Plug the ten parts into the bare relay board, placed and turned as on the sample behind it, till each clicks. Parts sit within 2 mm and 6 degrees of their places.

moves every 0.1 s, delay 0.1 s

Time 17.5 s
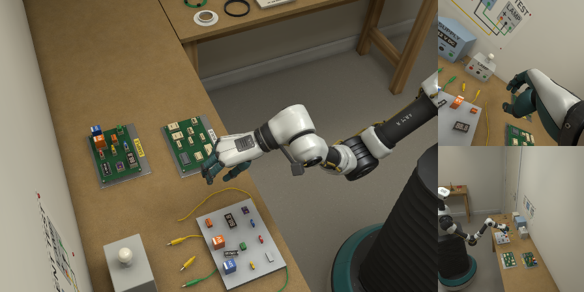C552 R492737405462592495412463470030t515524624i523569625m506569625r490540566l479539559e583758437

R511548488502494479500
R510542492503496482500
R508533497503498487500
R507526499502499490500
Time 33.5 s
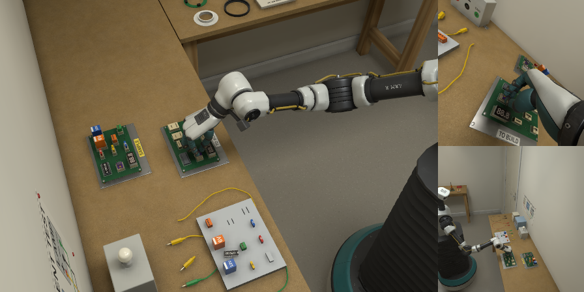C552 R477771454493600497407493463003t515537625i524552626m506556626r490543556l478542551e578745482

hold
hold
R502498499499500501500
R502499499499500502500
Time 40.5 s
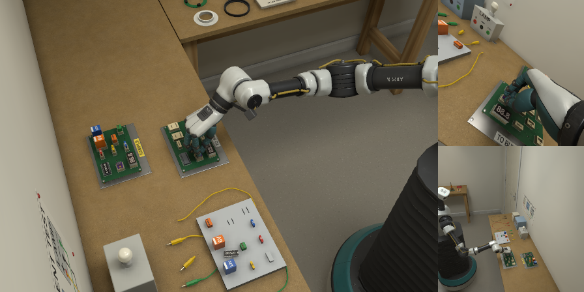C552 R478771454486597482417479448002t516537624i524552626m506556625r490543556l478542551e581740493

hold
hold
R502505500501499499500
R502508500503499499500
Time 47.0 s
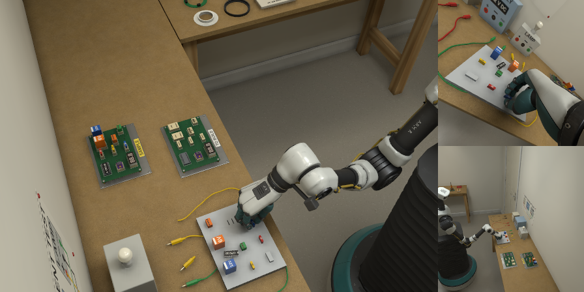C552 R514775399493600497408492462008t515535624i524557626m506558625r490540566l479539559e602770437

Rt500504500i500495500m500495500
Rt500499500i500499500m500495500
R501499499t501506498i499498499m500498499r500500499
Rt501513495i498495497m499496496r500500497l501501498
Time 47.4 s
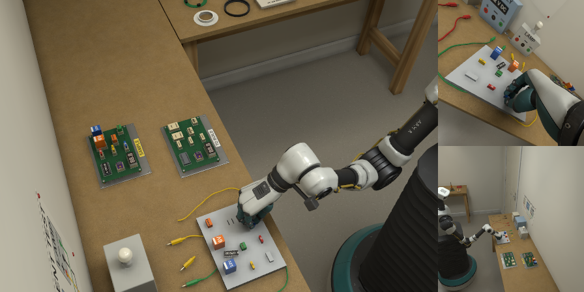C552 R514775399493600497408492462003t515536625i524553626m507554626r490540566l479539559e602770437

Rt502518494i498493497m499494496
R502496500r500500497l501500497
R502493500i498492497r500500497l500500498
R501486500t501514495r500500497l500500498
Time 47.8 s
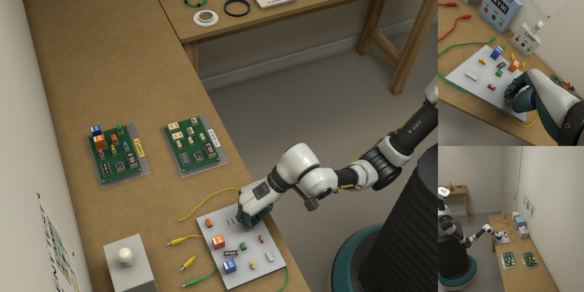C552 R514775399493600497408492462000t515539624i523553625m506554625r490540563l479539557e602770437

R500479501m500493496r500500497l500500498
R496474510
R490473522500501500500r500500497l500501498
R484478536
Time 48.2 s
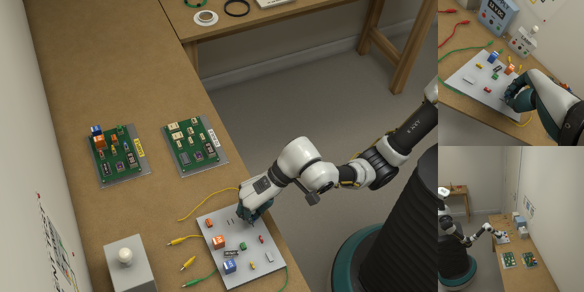C552 R513768400493600497408492462000t515539624i523553625m507554625r491540560l479539554e598768437

R480484544
R479491548m499493497r499501499l500501498
R479494547
R479496547
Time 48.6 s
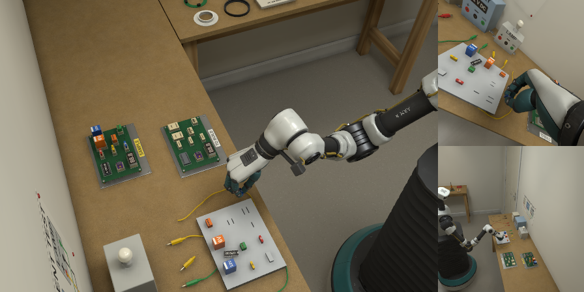C552 R505762417493600497407492463000t515539624i523553625m507554625r490540558l479541552e588762459

R479496547r500501499l500501499
R479498548
R478499548
R478499548r500502499
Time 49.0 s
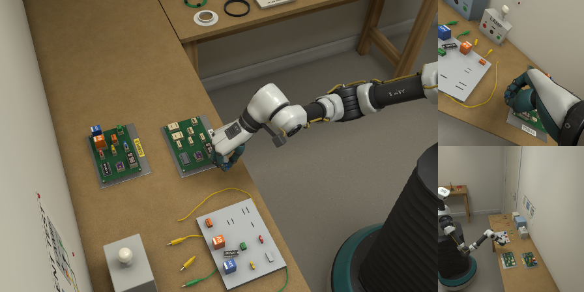C552 R496762437493600497407492463000t515539624i523553625m507554625r490541556l478542551e584751484

R478499548500501501500
R479501548
R479504546
R482509540
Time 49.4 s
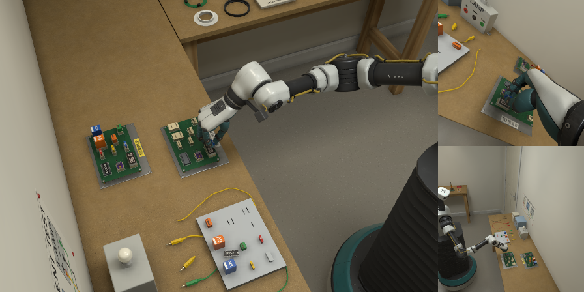C552 R486762457493600497407492464000t515539624i523553625m507554625r490543556l478542551e584737499

R486513532
R493515518
R498514507
R502509500500500500500
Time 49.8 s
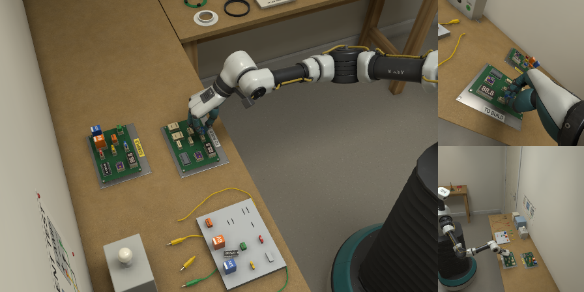C552 R480768471492600496407492464000t515539624i523553625m507554625r490543556l478542551e583734501

hold
hold
hold
R500498499500502501500
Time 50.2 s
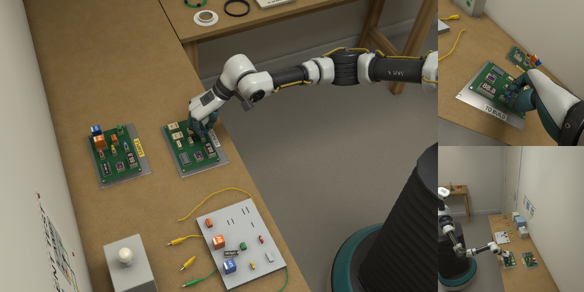C552 R480771471493600496407492464000t515539624i523553625m507554625r490543556l478542551e584735500

R499498498500503501500
hold
R501499499
R502500500
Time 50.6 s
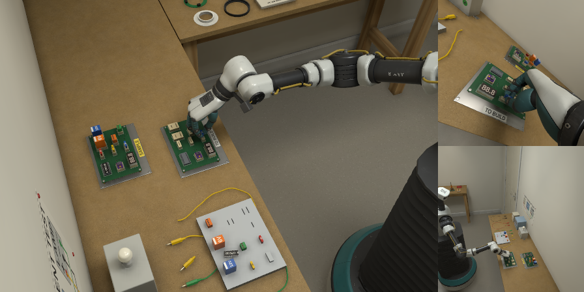C552 R479771470492600497406491466000t515539624i523553625m507554625r490543556l478542551e584736499

R502501500
hold
R501500500
R501500500
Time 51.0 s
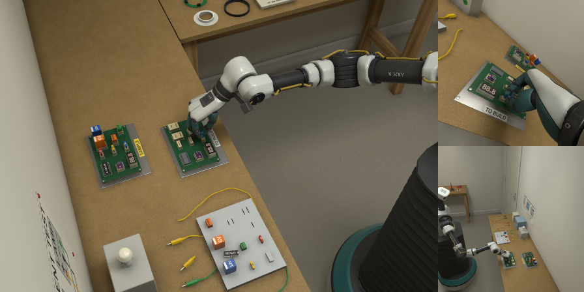C552 R479771470492600497406491466000t515539624i523553625m507554625r490543556l478542551e584737499

hold
hold
R502501499501501499500t501517493i499490496m499492496
R502502499t501518493m499491496
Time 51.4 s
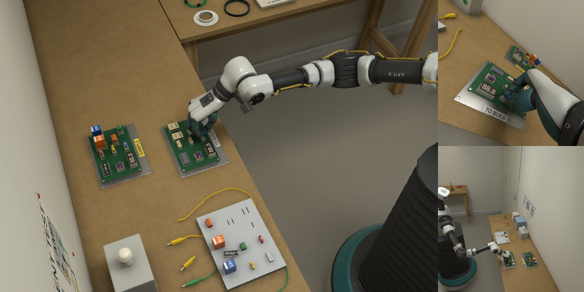C552 R479772471492600497406491466000t515539624i523553625m507554625r490543556l478542551e584737499

R502502499
R502503500i497491496
R502504500i497492496m499491495
R502505500500500499500t502518493
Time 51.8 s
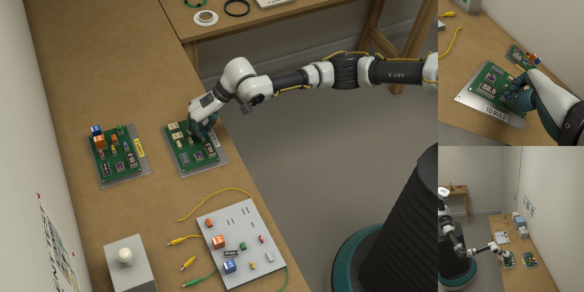C552 R479772471492600497406492467000t514539624i524552625m507554625r490543556l478542551e583737498

R502506500
R502506500
R502507500
R502507500
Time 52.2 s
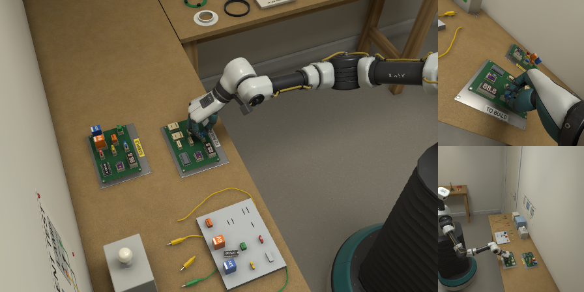C552 R480773471492600497406492467000t514539624i524552625m507554625r490543556l478542551e583738498

R502507500
hold
R502500499
R502496499500500500500
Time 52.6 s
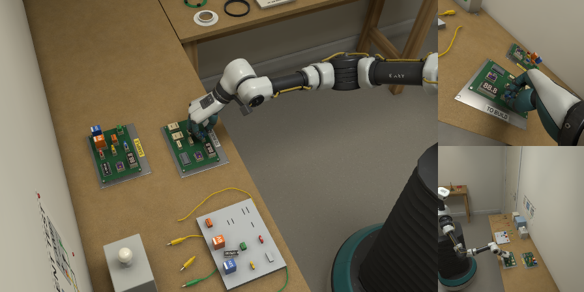C552 R480773471493600497406492467000t514539624i524553625m507554625r490543556l478542551e584738498

R501496499
R502496499500500501500
R502496499
hold
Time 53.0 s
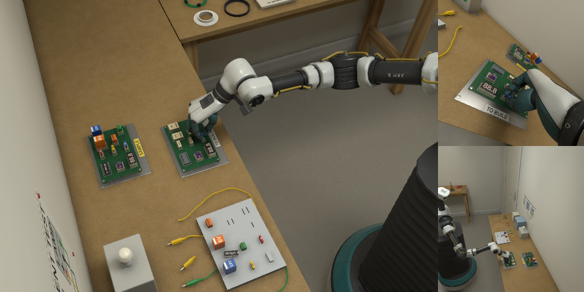C552 R480773471492600497406492467000t514539624i524553625m507554625r490543556l478542551e584738499

Rt502513495i498493498m499493497
Rt501505498i499498499m499498499
Rt500499500i500501500m500501500
Rt500497500i500503500m500503500
Rt500496500i501505500m501505500
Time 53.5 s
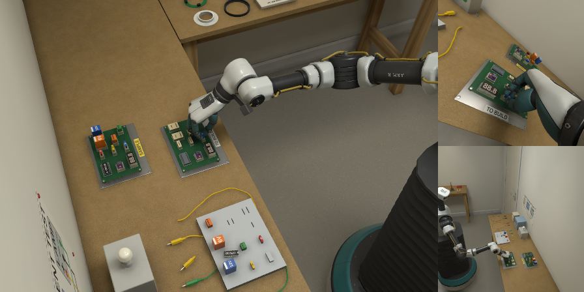C552 R480773470492600497406492467003t514537624i524554625m507555625r490543556l478542551e584738499

Rt501489500i500512500m500511500r500498504l500498504
Rt501491500r500499504l500499503
Rt500495500r500498507l501498505
Rl500500503
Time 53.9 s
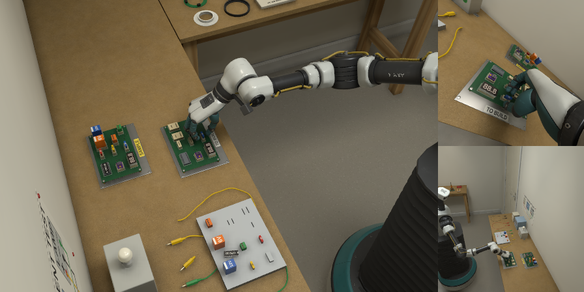C552 R480773470492600497406492467023t515527624i524565625m507566625r490541559l478541554e584737499

Rr500500504l500500503
Rr500500502l500500502
Rr500500502
Rl500500501
R501497500r500500501
R501494500l501500501
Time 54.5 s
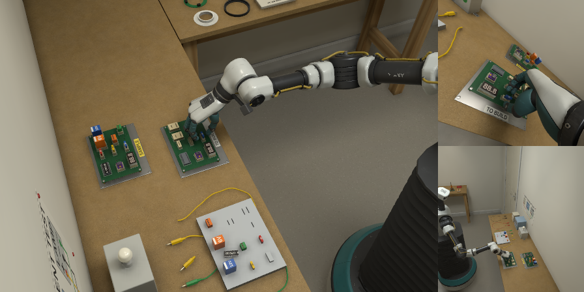C552 R480773470492600497406492467024t515527624i524566625m507567625r490540565l478540558e584738499

R502487500l501499501
R502480497500500501500
R504475486501500506500
R505473472502500511500
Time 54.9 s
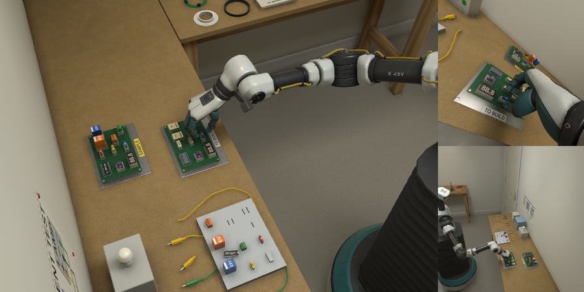C552 R480769470492600497406491467024t515527624i524566625m507567625r490540566l479539559e583736500

R507478459501500514500
R508485451500499515500
R508491447499499515500
R507494446498498515500
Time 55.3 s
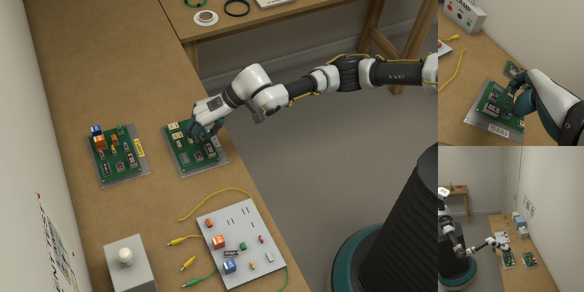C552 R481760456474597499409475467024t515527624i524566625m507567625r490540566l479539559e586742497

R507497446497498515500
R507499446496498514500
R506499446497498503500
R503499447499498491500
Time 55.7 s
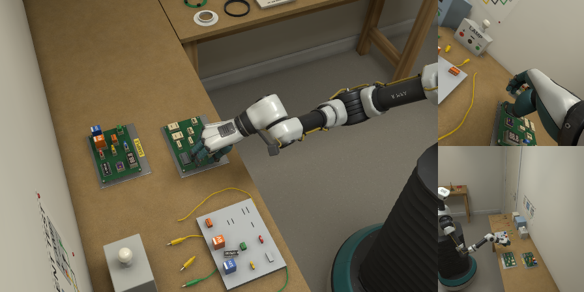C552 R482759433455589494417456466024t515527624i524566625m507567625r490540566l479539559e590758478

R502499446500498484500
R502503447501498481500
R503505453502499481500
R502507460504499482500
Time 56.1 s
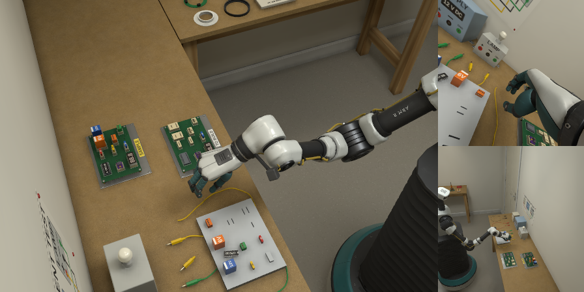C552 R484760411472596493411471464024t515527624i524566625m507567625r490540566l479539559e584759450

R501510474505500483500
R500511486505500485500
R500507496503500490500
R501501499
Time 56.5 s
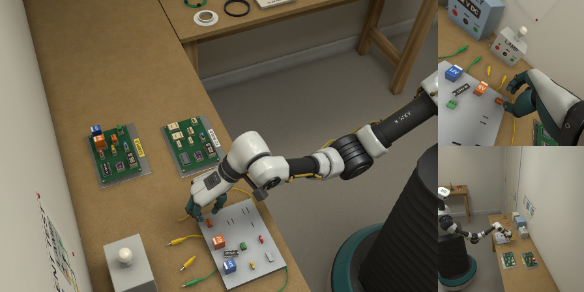C552 R484765399496600499407496462024t515527624i524566625m507567625r490540566l479539559e577750433

hold
hold
R502503499
R503509499
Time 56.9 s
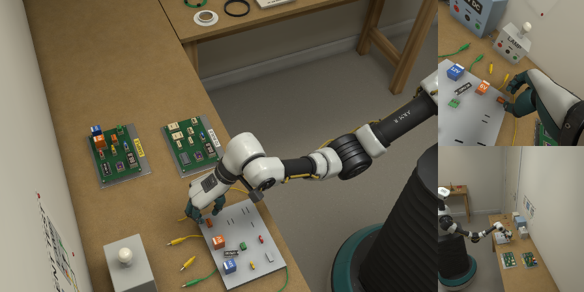C552 R485766399500600500407500462024t515527624i524566625m507567625r490540566l479539559e576749432

R503514500
R502514500501500501500
R501512500
R502510500
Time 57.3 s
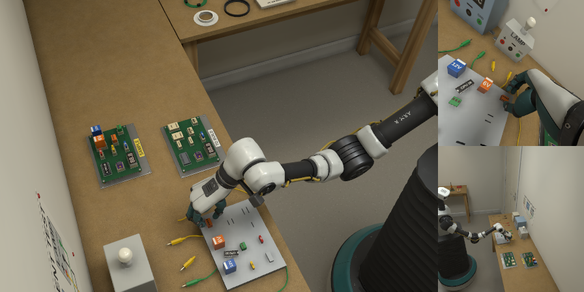C552 R485771399500600500407500462024t515527624i524566625m507567625r490540566l479539559e578751432

R501507500
R501503500
hold
hold
